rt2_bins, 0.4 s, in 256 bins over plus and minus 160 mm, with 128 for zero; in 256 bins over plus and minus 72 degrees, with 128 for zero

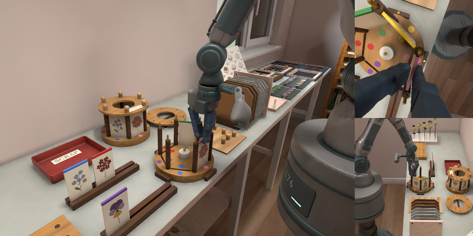R 401 -132 132, 1 -1 -100, -72 69 -1, 8. Base. Camera 530 488 496, -6 -90 -43, -100 6 2

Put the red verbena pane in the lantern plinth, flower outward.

0 139 132 155 128 128 128 204 128 128 128
